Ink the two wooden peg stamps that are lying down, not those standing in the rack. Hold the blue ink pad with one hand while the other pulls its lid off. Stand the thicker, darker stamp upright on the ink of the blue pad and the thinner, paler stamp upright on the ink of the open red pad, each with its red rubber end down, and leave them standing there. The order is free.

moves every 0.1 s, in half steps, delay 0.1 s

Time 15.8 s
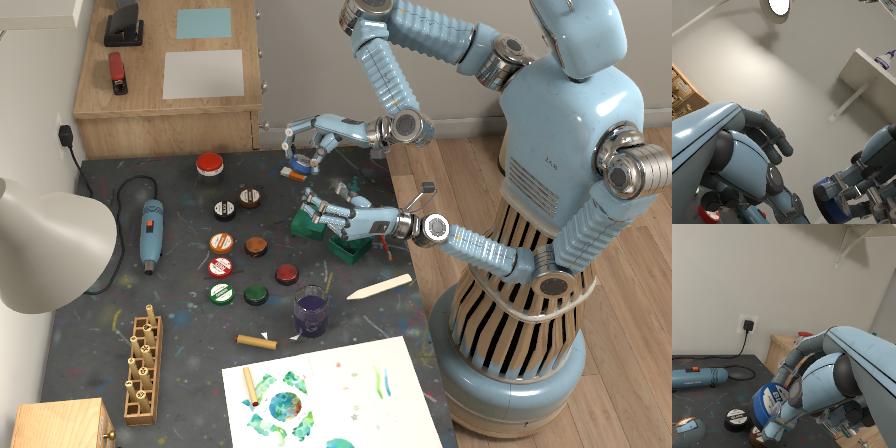C548 R492755521460589477421479557045t516560627i526621628m506621627r490565558l478563551e521700576 L502763508432490572567532567080t516459628i526363628m507363627r490437572l479439563e628805491

Le495498496
hold
hold
hold
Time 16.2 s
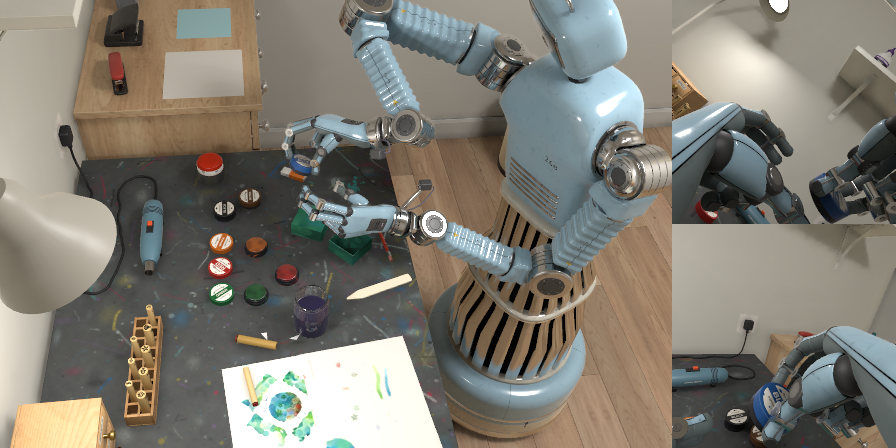C548 R492755521461589478420479557045t516560627i526621628m506621627r490565558l478563551e521700576 L501763509431491572567532568080t516459628i526363628m507363627r490437572l479439563e627804491

hold
hold
R503500501
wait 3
L495498508
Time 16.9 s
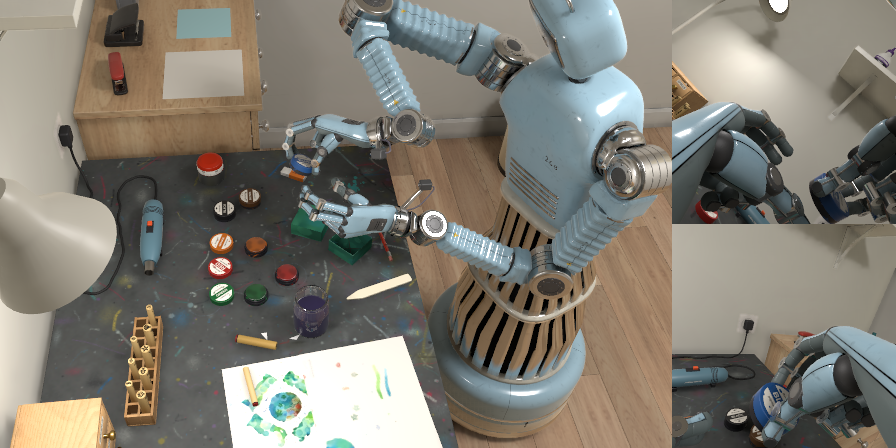C548 R492755521461589478420479557045t516560627i526621628m506621627r490565558l478563551e521700576 L501763509431491572567532568080t516459628i526363628m507363627r490437572l479439563e627804490

L489498516e486496504
L481496526502502499500e477492500
L473494533e469488503
L472494536e465488500
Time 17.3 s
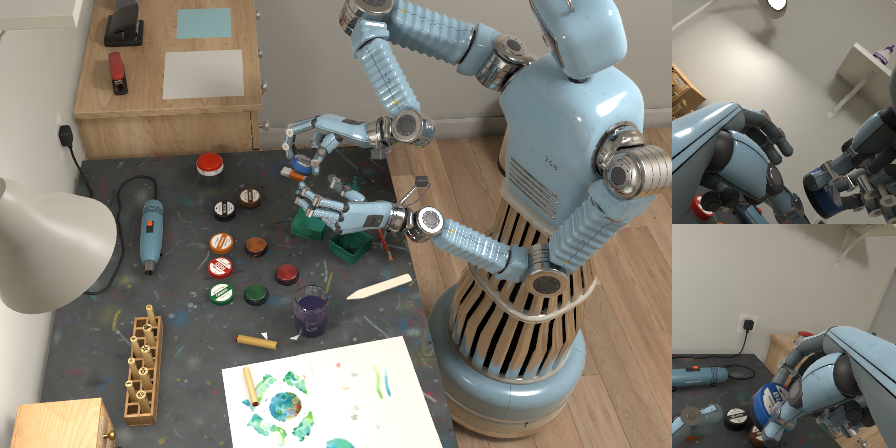C548 R492755521461589478420479557045t516560627i526621628m506621627r490565558l478563551e521700576 L499763512432490572567531567080t516459628i526363628m507363627r490437572l479439563e624803491

L475494532e465488493
L478494525e468486487
L481492523e472486484
L489496516e479490485
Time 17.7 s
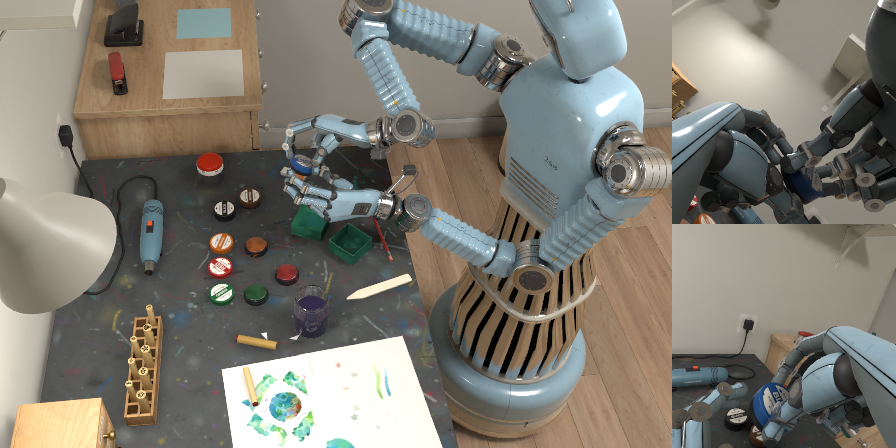C548 R492755521461589478420479557045t516560627i526621628m506621627r490565558l478563551e521700576 L492761520432490573567531567080t516459628i526363628m507363627r490437572l479439563e615800490

L492498510e485494488
Le493496493
hold
hold
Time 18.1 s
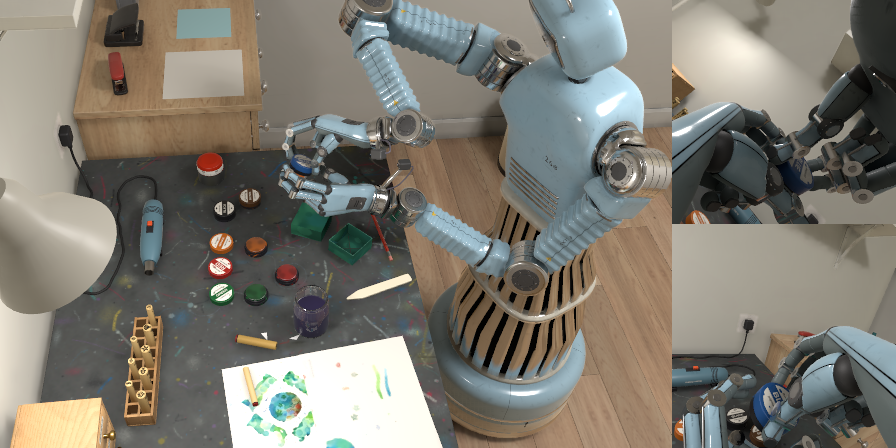C548 R492755521461589478420479557045t516560627i526621628m506621627r490565558l478563551e521700576 L491761521432490573567531567080t516459628i526363628m507363627r490437572l479439563e613799488

Lt500495500i500505500m500506500
Lt500489500i500511500m500512500
Lt500489500i500512500m500512500
Lt500488500i500512500m500512500
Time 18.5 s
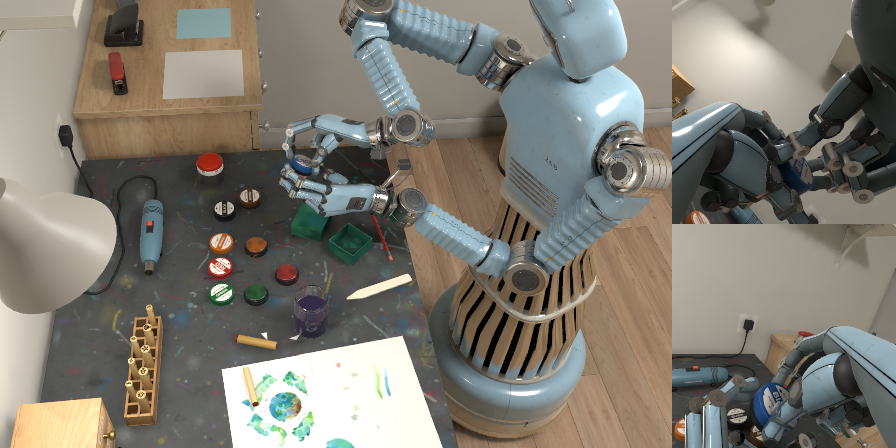C548 R492755521461589478420479557045t516560627i526621628m506621627r490565558l478563551e521700576 L491761521432490573567531567061t516451628i526372628m507373627r490437572l479439563e613799488

Lt500488499i500499500m500512500
Lt500488499m500512500
Lt500501500i500501500m500499500
Lt500494500i499513499m500502499r500500497l501500498
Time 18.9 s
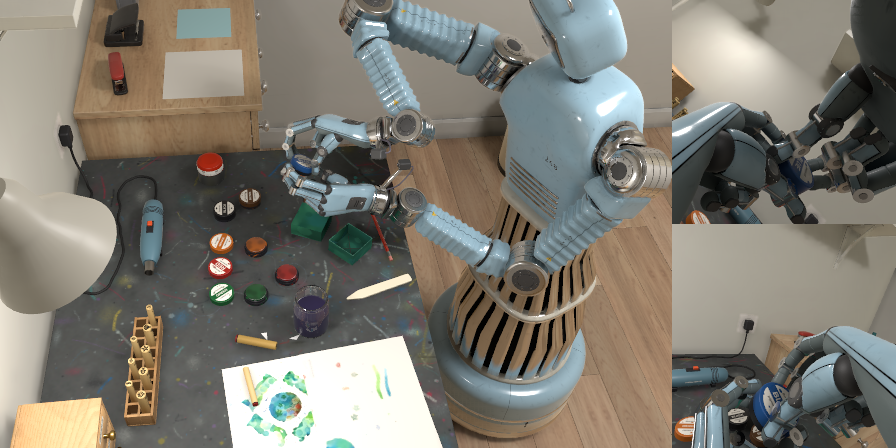C548 R492755521461589478420479557045t517560627i526621628m506620627r490565558l478563551e521700576 L491761522432490573567531567046t516440627i526371628m507385627r490437572l479439563e613799488

Lt501482498i498522498m500509497r500500496l501500496
Lt502470495i498525497m499517495
L503500501m499513497r500500496l501500496
L504500502t504467491i497535494m499515497r500500496l501500497e500500493
